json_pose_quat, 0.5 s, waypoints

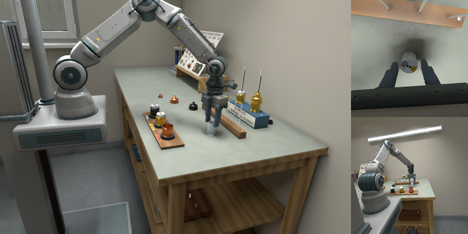R 592 -137 51, 0 1 -100, 26 -96 -1, 46. Base. Camera 215 -931 432, 25 89 -39, 97 -26 2
{"arm": {"position": [0.592, -0.137, 0.051], "rotation": [0.003, -0.991, -0.133, -0.002], "gripper": 0.046}, "base": [0.000, 0.000, 0.000]}

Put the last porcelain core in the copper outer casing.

{"arm": {"position": [0.592, -0.137, 0.046], "rotation": [0.003, -0.991, -0.133, -0.003], "gripper": 0.023}}
